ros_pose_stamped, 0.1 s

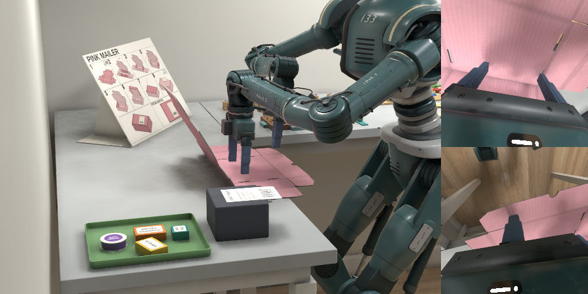R 310 -100 836, 17 14 -98, -3 99 13, 0. L 455 34 832, 5 0 -100, -1 100 0, 104. Base. Camera 927 1766 1384, -23 -93 -27, -97 24 -2
right_pose: {position: {x: 0.3103, y: -0.0997, z: 0.8362}, orientation: {x: -0.011, y: 0.994, z: 0.068, w: 0.084}}
right_gripper: {position: 0.0000}
left_pose: {position: {x: 0.4549, y: 0.0336, z: 0.8321}, orientation: {x: -0.005, y: 1.000, z: 0.002, w: 0.025}}
left_gripper: {position: 0.1041}
base: {forward: 0.0000, left: 0.0000, turn_left: 0.000}

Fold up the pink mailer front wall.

right_pose: {position: {x: 0.2782, y: -0.0656, z: 0.8189}, orientation: {x: -0.011, y: 0.990, z: 0.053, w: 0.134}}
left_pose: {position: {x: 0.4591, y: 0.0359, z: 0.8111}, orientation: {x: -0.005, y: 1.000, z: 0.003, w: -0.002}}
base: {forward: -0.0002, left: 0.0001, turn_left: 0.000}
